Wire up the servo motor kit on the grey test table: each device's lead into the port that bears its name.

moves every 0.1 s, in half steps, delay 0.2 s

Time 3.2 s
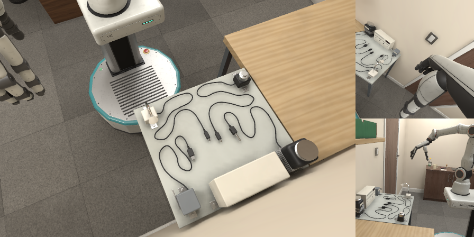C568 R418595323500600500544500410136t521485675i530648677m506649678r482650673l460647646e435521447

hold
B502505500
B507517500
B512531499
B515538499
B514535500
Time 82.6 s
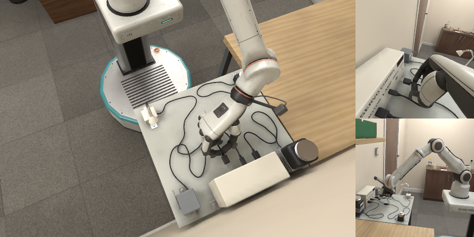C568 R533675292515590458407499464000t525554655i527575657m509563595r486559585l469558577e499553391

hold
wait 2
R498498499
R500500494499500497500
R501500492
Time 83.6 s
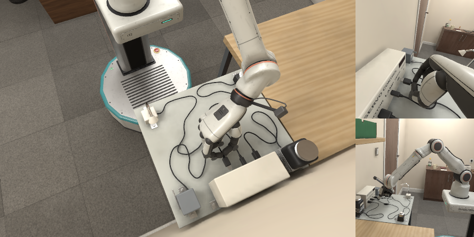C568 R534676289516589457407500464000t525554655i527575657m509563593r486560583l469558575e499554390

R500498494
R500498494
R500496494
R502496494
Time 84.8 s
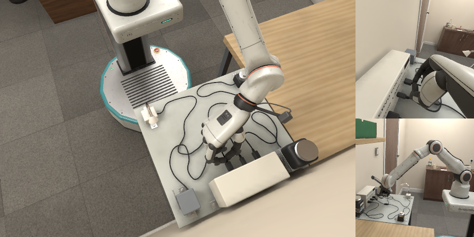C568 R536675285516589457407500464000t522555654i527575657m509562596r486559585l469557577e499556388

R504498487
R506496487t503505498i501495498l501500500
R507496485i501494497m500500499r500500499l500500499
hold
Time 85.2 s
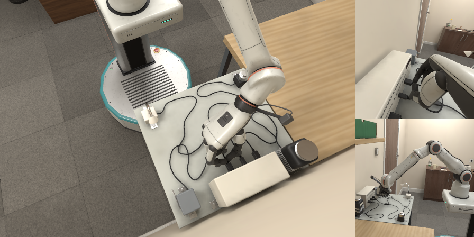C568 R536675284516589457407500464000t522555654i527575657m509562597r486559586l470557578e500557388

Rt503507498i501493497m500501497r499501498l500501498
hold
R504496487t503507497i501492496m500500497r500501498l500501498
R502498494t503505498i501495497m500500501r501500500l501500500
R496500505t503498499i500504499m500498505r500499503l501498504
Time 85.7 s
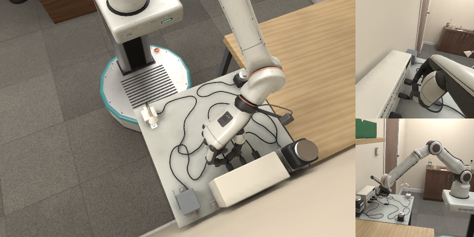C568 R536675284516589457407500464000t522555654i526575657m509563594r485559584l469558576e500557388

R493500508t503492501i499511500m499499511r499500506l500499505
R493500508t502491501i499512500r499499506l500499505
R496498507t500491501m500501507r500501505l500501504
Rt500493500i499503500r500500503l501500502
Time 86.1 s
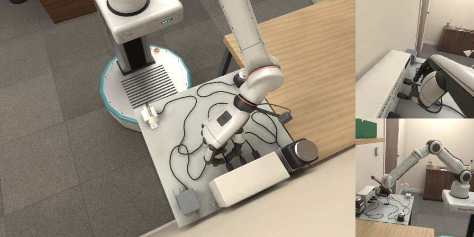C568 R535675285517589457407500464002t525550654i526585656m509561603r485559589l469557580e499556388

Rr500500502l501500502
Rr500499502
R497498501t499497501l501499501
R495484509r500499501l501499501
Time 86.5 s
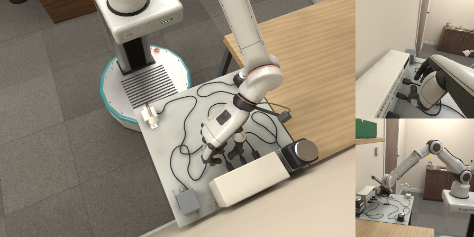C568 R535675286517589457407500464009t525545654i525588656m509562606r486559592l469556583e499556389

R492468518t499499501r500499501
R487466538501500503500t499501500
R483476558503498503500t500503500
R480486578504496501500
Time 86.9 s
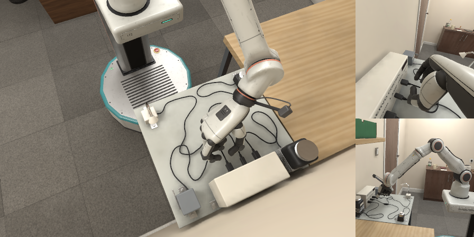C568 R534671290516589457407500464011t524543655i525588656m509562606r486557594l470555584e497551392

R480494586504496501500
R480504584504498501500t500501500
R482512578506498502500
R485520565
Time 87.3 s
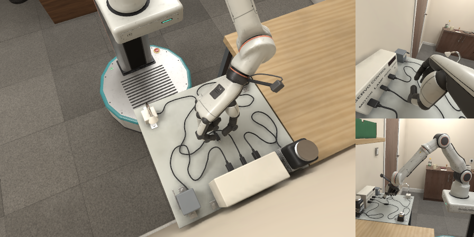C568 R530669307517590459408500462008t524545655i525588656m509562606r486557594l470555584e494542401

R489528547504498501500
R490532537504498501500
R493526527
R495514515502500501500
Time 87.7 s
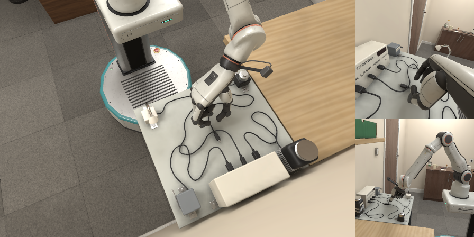C568 R528675319517591461408500460008t524546655i525588656m509562606r486557594l470555584e494541405

hold
hold
R497498501
hold
hold
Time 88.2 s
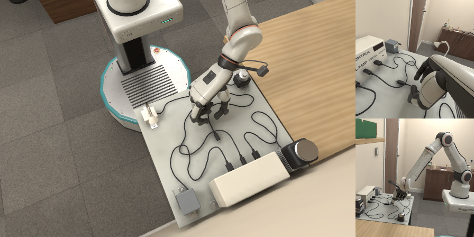C568 R528677321516591462408500460008t524546655i525588656m509562606r486557594l470555584e495541405

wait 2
R511498468500498500500
R521500437499496502500
R520506433
R516514451500498500500
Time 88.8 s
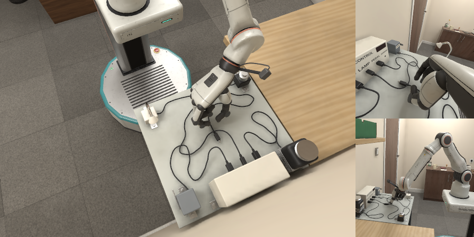C568 R530677314516591462409499459008t524546655i525588656m509562606r486557594l470555584e496544401

R509524473
R500530494
R497526503
R497518503
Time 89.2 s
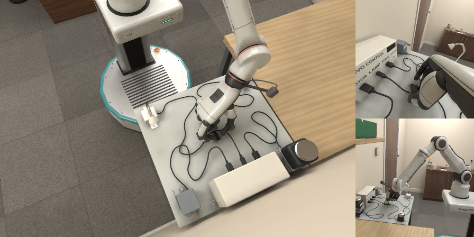C568 R532682307516592463409499458008t524546655i525588656m509562606r486557594l470555584e499549396

R497508503
hold
hold
hold
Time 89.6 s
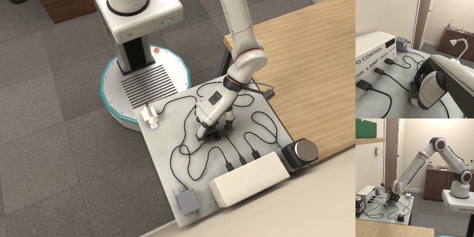C568 R532685307516591462409499458007t525546655i525588656m509562606r486557594l470555584e500551396

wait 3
Rt499504500i500495500
hold
hold
Rt500503500i501495500
Ri501495500
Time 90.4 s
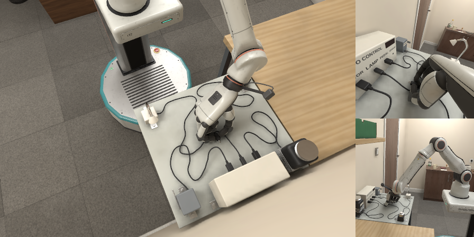C568 R532685308516591463409499458002t524549655i525584657m509562606r486557594l470555584e500551396

Rt500503500i501495500
Rt500501499i500498499m500500499
Rt500504498i500495498m500500497r500500497l500501498
Rt500507497i501493497m500499495r500500496l501500496
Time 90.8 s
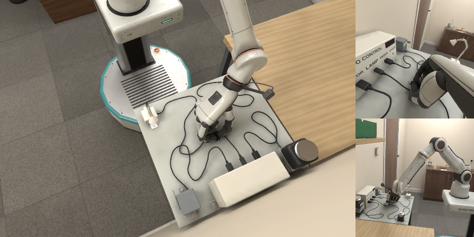C568 R532685308516591463409499458000t525551655i526581657m509562606r486557594l470555584e500550396

Ri501493497m500500495r500500496l501501496
Rm500500495r500500496l501501496
Rm500500495r500500496l501501496
Rm500500496r500501496
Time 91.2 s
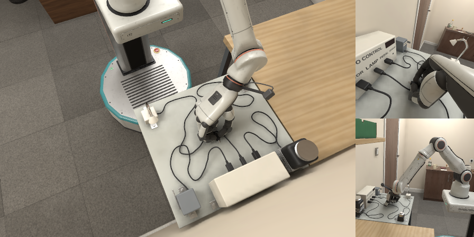C568 R532685308516591463409499458000t525551655i526580657m509562600r486557590l470556580e500551396

Rm500500496r500501496l500501497
Rm500500496r500501496l500501497
R499496497m500500496r500501496l500501497
R499490491m500501496r500501496l500501497
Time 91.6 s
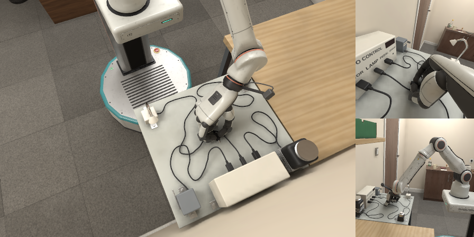C568 R532685308516591463409499458000t525551655i526580657m509562595r486558585l470557577e500551396

R500488481
R501490471500502500500t501507497m500502498r499502498l500501498
R501496466500504500500
R502500469500504500500
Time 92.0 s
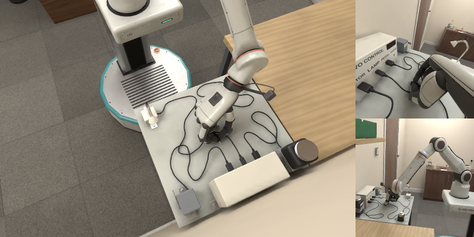C568 R533683304516591463409499458000t524551655i526580657m510563590r486559580l469559573e500551394

R501502477498504499500
R502506488
R499506496
hold
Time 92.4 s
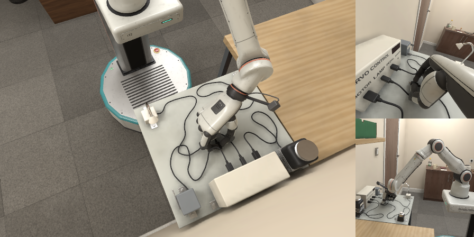C568 R533684299515591462408499461000t524551655i526580657m510564589r486560580l469559572e501555391

hold
hold
Rt501506497i501495497m500500501r500501501l500500501
Rt500501498i500500498m500498507r500499502l501500504
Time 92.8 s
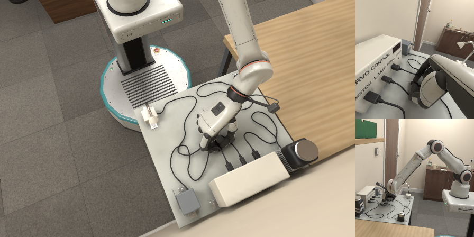C568 R533685298515591462408499461000t524551655i526580657m510564589r486560580l469559572e501555391

Rt500497499i499505499m499497511r500498507l501497509
Rt500495500i499507500m499499508r500497512l501496510
Rt500495501i499507500m500500504
Ri499503500m500500503r500499506l501499504
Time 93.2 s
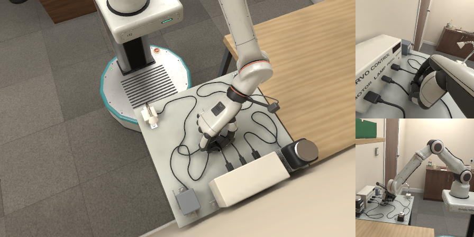C568 R533685298515591462408499461003t524549654i525585656m509561599r486558587l469556580e501555391

R500498500i500501500m500500503r500500503l501500502
Ri500499500m500500503
Rm500500503
Rm500500503
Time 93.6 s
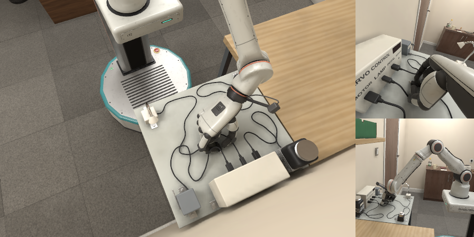C568 R534685298515591462408499461008t524545655i525588657m509561602r486557594l470555585e501555391

Rt500501500
Rm500501502
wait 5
R491502510
R485504518
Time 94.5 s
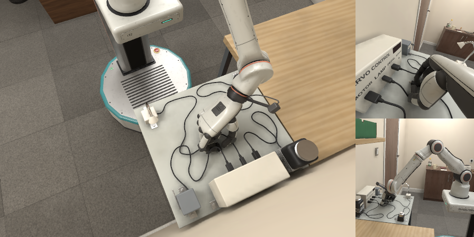C568 R534685298515591462408499461007t524546655i525588656m509562606r486557594l470555585e501555391

R484504524501500498500
R484502522
R487502519
R491502516
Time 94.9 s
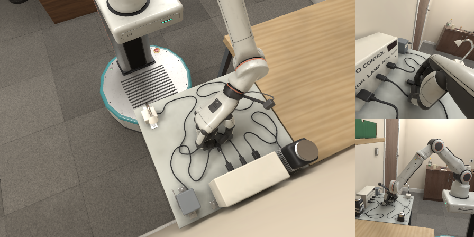C568 R531686302516591462408500461007t524546655i525588656m509562606r486557594l470555585e500553393

R495502509t500499500
hold
hold
hold
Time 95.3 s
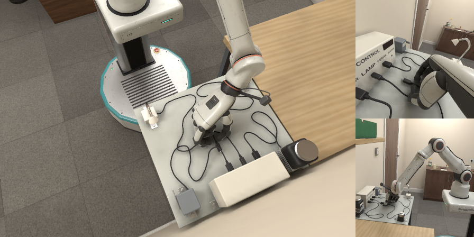C568 R530686304516591462408500461007t525547654i525587656m509562606r486557594l470555585e500552393

Rt499499501i500500501
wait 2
Rt499504500i500495500
hold
Rt500504500
Rt500503500i501495500
hold
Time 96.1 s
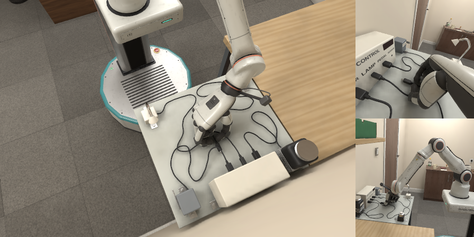C568 R530686304516591462408500461001t525550654i526583656m509562606r486557594l470555585e500552393

Rt499503500i500495500
Rt499503500i500495500
hold
Rt500503501i501495500
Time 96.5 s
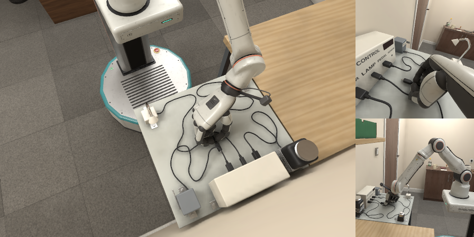C568 R530686304516591462408500461000t525553654i526577657m509562606r486557594l470555585e500552393

Rt500504501i500499500
Rt500499500
Rt500503498i501495497m500500498r500500498l500500499
R496502501t500503498m500500496r500500496l500501497
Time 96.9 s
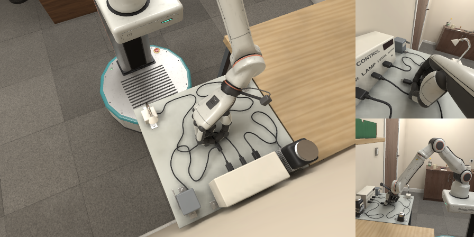C568 R530686304516591462408500461000t525555655i526576657m509562606r486557594l470555585e500552394

Rm500499495r500500496l501500496
Rm500500495r500500496l501501496
Rr500501497
hold
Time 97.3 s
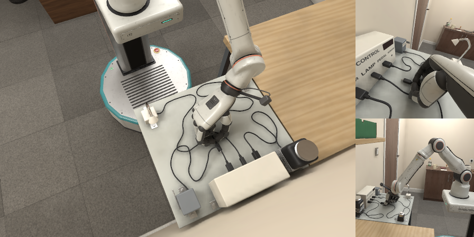C568 R530686304516591462408500461000t525554654i527575657m509562600r486557590l470556581e500552393

R497494501m500500499r500501498l500500499
R499482504
R500468506m500500499
R499454508m500500498r500501499l500501499
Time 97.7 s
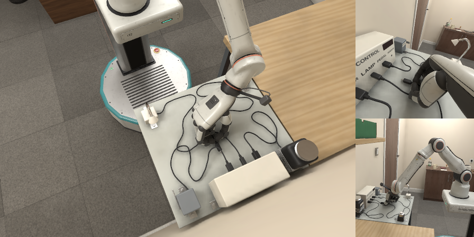C568 R530685305516591462408500461000t525554654i527575657m509562598r486558587l470557579e499551394

R495444503m500500496r500501497l500501498
R488438492498500499500l500501497
R477452473
R467474453498502499500l501500499
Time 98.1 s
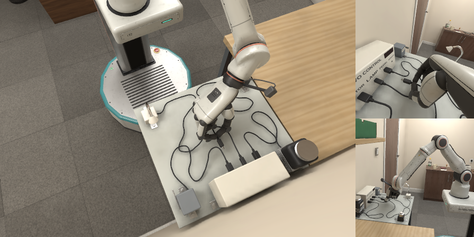C568 R529674305516591461408500461000t525554654i527575657m509562595r486559585l469558577e495545398

R462492443496502499500m500501499r499501499
R466502444
R476508452496500499500
R489516463m500500501
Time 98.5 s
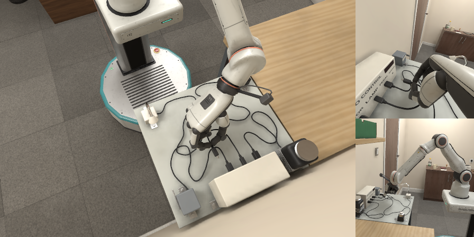C568 R523671295516590460407500462000t525554654i527575657m509563594r486559584l470558576e492545396

R501518473496500499500r500499501l501500501
R504518482m500499502r500499502
R504510489m500499502l501499502
hold
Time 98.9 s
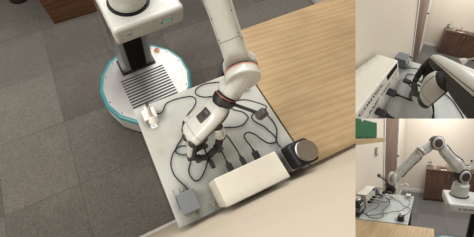C568 R522675287517590459408500462000t525554654i527575657m509563595r486559585l470558577e492549390

Rm499500500r500500499l500500499
Rm500501498r500501498l500501498
Rm500501497r500501497
Rl501501499
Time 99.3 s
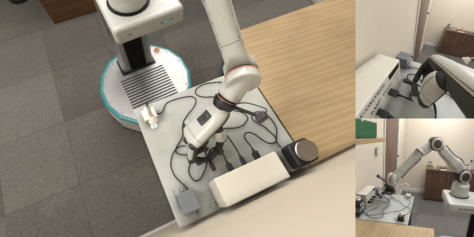C568 R522676286517589458407500462000t525554654i527575657m509562595r486559584l469557576e493550389

Rl501501499
Rm500500499
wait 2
R499498497
R502498494502502501500
R503498491
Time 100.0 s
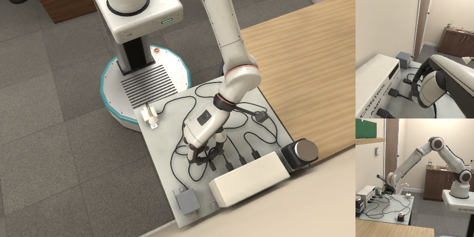C568 R522676286517589458408500462000t525554654i527575657m509563593r486560583l469559575e493550389

R503500491502502501500
R503498491502502501500
R503498492
R502498494
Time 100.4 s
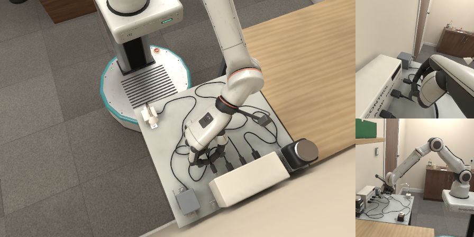C568 R523676284515590459407499463000t525554654i527575657m509563592r486560583l469559575e494552387

R499498496
R501498496
R502498494
R503496492
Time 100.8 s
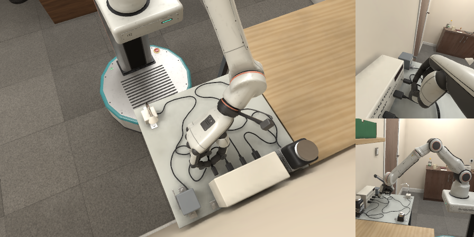C568 R523676282515590460407500464000t525554654i527575657m509563592r486560583l469559575e494553387

R503494491
R506494489m500500501r500500501l500499501
R506494489m500500502
R506494489t502505498i501495498
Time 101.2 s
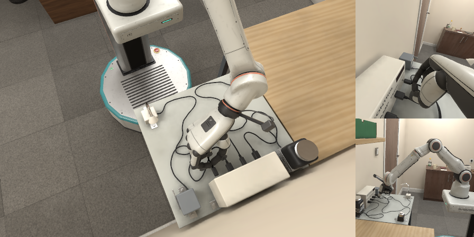C568 R524675282515590460407500464000t523554654i527575656m509563592r486560583l469559575e494554386

R506494487
R508494484t502506498i501494497l501500500
R510494482i501493497m500500499
R510494482t502507497r500500499l501501499
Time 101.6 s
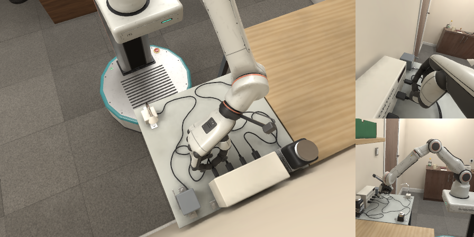C568 R524675280515590460407499464000t523554654i527575657m509563594r486559584l469558576e494555386

hold
Rt503508497i502492496m500500498r499501498l500501498
hold
Rt503509496i502491495m500501497r500501497l500501498
Rr500501498
